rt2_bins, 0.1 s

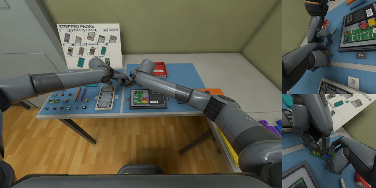R 650 37 808, 3 2 -100, 88 47 3, 0, tips 17 34 108, 25 57 109, 6 44 65, -13 41 58. L 602 118 816, -2 2 -100, -63 77 3, 0, tips 35 -77 95, 30 -110 121, 6 -40 65, -13 -38 59. Base. Head 0 52. Camera 124 0 1339, 62 0 -78, -1 -100 0

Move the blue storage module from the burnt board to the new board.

0 128 128 130 128 128 128 255 128 128 128 128 128 128 128 128 128 128 128 128 128 128 128 128 128 128 255 128 128 128 128 128 128 128 128 128 128 128 128 128 128 128 128 128
